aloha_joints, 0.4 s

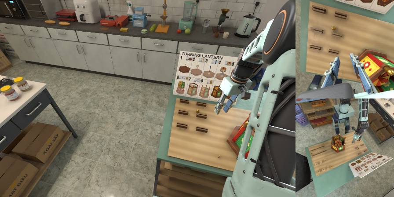R joints 3 34 -9 94 6 54 -43, 545 -89 174, -1 0 -100, 48 -88 -1, 39. Torso joints 402. Base. Camera -2 155 720, 68 17 -71, 25 -97 0
[0.059, 0.587, -0.150, 1.636, 0.098, 0.939, -0.743, 0.28, 0.402, 0.000, 0.000, 0.000]

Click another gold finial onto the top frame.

[-0.072, 0.834, -0.193, 1.424, 0.184, 0.899, -0.440, 0.28, 0.401, 0.000, 0.000, 0.000]
